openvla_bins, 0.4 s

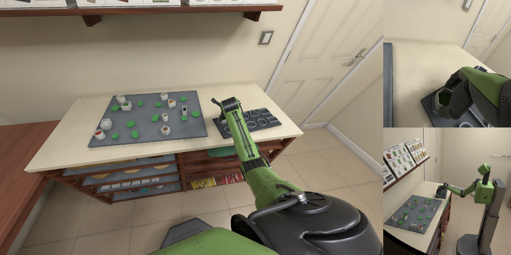R 193 -61 788, -19 52 83, 68 -55 49, 41, tips 14 18 124, 23 74 125, 6 74 125, -10 43 56. Base. Head -18 48. Camera 593, 0 -67 -74

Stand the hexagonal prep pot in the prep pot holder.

128 119 118 128 129 129 134 127 107 131 129 141 130 129 141 130 128 128 128 128 128 128 128 128
